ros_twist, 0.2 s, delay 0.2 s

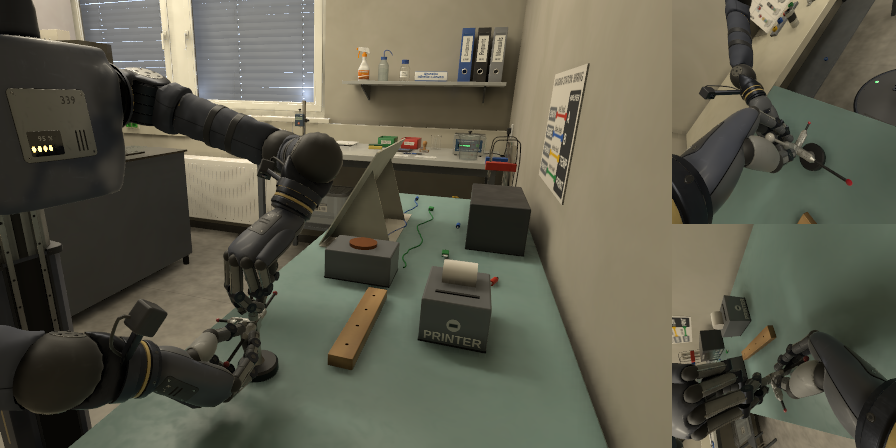R 531 -46 929, -15 99 0, 70 11 -71, 4, tips 13 36 124, 23 54 125, 5 56 124, -10 43 56, -22 42 51. L 526 -11 963, 1 1 -100, 35 94 2, 2, tips 19 -38 124, 25 -62 127, 5 -48 122, -10 -42 56, -22 -42 51. Camera 853 -439 1244, -41 86 -29, 90 44 2

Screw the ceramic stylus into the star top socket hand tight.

right_twist: {linear: {x: 0.000, y: 0.000, z: 0.000}, angular: {x: 0.00, y: 0.00, z: 0.00}}
right_gripper: {position: 0.000}
right_thumb: {thumb_x: 0.000, thumb_y: 0.000, thumb_z: 0.000}
right_index: {index_x: 0.000, index_y: 0.000, index_z: 0.000}
right_middle: {middle_x: 0.000, middle_y: 0.000, middle_z: 0.000}
right_ring: {ring_x: 0.000, ring_y: 0.000, ring_z: 0.000}
right_little: {little_x: 0.000, little_y: 0.000, little_z: 0.000}
left_twist: {linear: {x: -0.003, y: 0.001, z: -0.002}, angular: {x: 0.00, y: -0.03, z: 1.59}}
left_gripper: {position: 0.023}
left_thumb: {thumb_x: -0.005, thumb_y: 0.011, thumb_z: 0.001}
left_index: {index_x: -0.003, index_y: 0.012, index_z: -0.001}
left_middle: {middle_x: 0.003, middle_y: -0.031, middle_z: 0.005}
left_ring: {ring_x: 0.000, ring_y: 0.006, ring_z: 0.013}
left_little: {little_x: 0.002, little_y: 0.009, little_z: 0.024}
